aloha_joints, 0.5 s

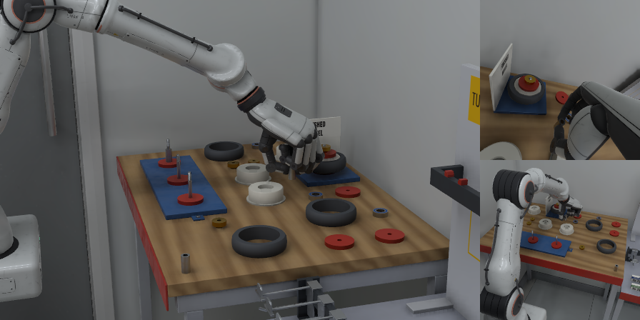R joints 2 20 97 -27 32 34, 747 -29 39, 7 13 -99, 89 -47 0, 1, tips 24 49 154, 26 81 157, 9 62 97, -14 57 87, -30 57 78. Torso joints 383. Base. Camera 220 -1579 590, 24 92 -30, 97 -26 -2
[0.036, 0.342, 1.691, -0.477, 0.563, 0.599, 0.01, 0.024, 0.049, 0.154, 0.026, 0.081, 0.157, 0.009, 0.062, 0.097, -0.014, 0.057, 0.087, -0.030, 0.057, 0.078, 0.383, 0.000, 0.000, 0.000]

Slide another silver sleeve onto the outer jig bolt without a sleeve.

[0.185, 0.062, 1.946, 0.169, 0.593, -0.381, 0.00, 0.025, 0.056, 0.152, 0.027, 0.074, 0.154, 0.009, 0.062, 0.091, -0.015, 0.059, 0.081, -0.030, 0.059, 0.073, 0.383, 0.000, 0.000, 0.000]
